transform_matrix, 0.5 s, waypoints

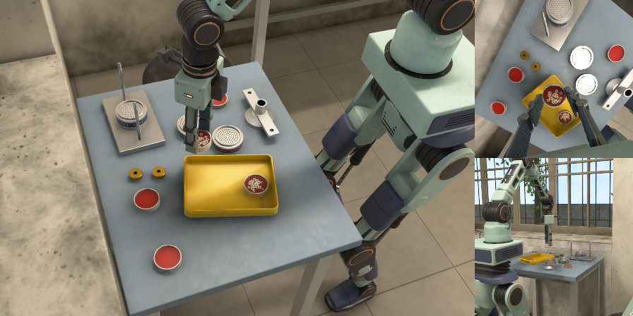R 541 16 131, 1 -1 -100, -64 -77 0, 53. Base. Camera 733 699 929, -24 -58 -78, -95 32 5
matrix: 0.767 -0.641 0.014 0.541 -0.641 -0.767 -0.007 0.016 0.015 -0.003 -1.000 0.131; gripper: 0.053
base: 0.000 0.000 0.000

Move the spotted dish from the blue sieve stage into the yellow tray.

matrix: 0.848 -0.529 0.002 0.494 -0.529 -0.848 -0.001 0.094 0.003 0.000 -1.000 0.061; gripper: 0.051
